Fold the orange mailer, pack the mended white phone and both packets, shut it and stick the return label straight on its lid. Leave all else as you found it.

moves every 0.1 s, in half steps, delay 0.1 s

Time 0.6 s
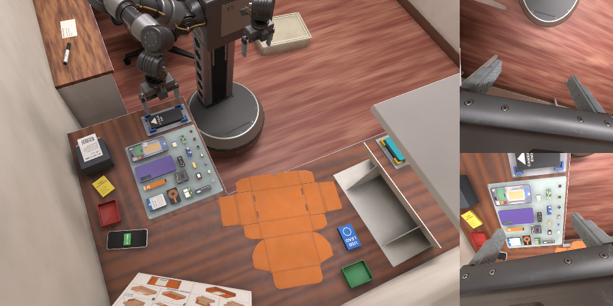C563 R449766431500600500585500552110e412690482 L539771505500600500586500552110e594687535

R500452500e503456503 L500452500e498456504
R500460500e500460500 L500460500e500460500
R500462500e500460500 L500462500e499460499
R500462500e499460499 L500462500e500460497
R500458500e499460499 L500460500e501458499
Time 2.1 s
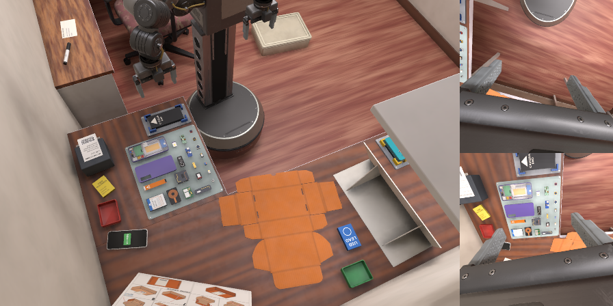C563 R449744431500600500585500552110e411666482 L539749506500600500586500552110e594663534

B510500503
B521500507
B532500511
B541501515
B550501518
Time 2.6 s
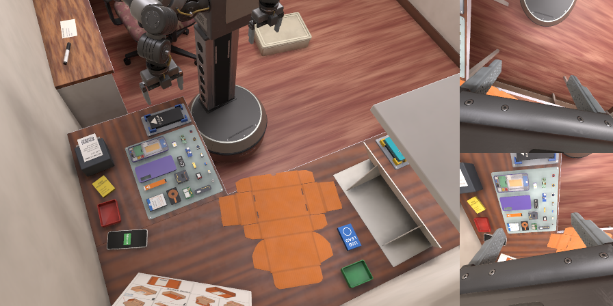C563 R458743421500600500584500554110e418666473 L545748498501600500584500554110e599663529

B556501519
B561501520
B564501522
B566501522
R506500497 B565501522
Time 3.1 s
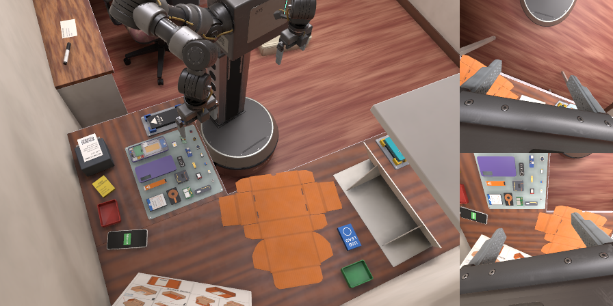C563 R489744390500600500580500560110e443666440 L570748473500600500580500560110e620663510

R504500499 B562501522
B557501520
B552501518
R494496505 B543501515
B534501511
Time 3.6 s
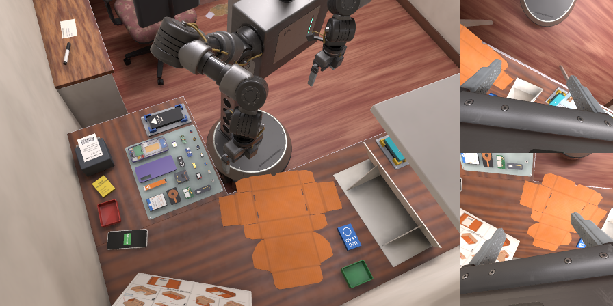C563 R521744362500600500575500566110e473666408 L596749451500600500575500566110e643663491

B524500507
R495498507 B513500503
B504500499
B503500490
B506500479
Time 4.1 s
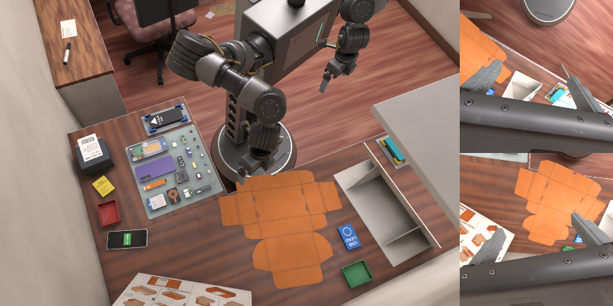C563 R529744355500600500574500567110e483666398 L603749446500600500574500567110e651663485

R499500499 L500500497 B510500467
B514500457
B518499447
L499500499 B521499439
R496500501 B523499433
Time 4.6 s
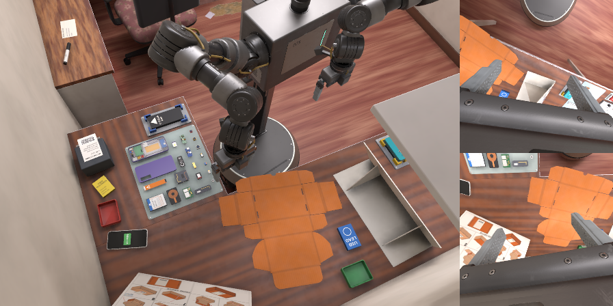C563 R510744356500600500583500555110e472666404 L597749434500600500584500555110e651663468

B524499429
R499500501 B525498424
L499500499 B526498422
B526498423
B525498425
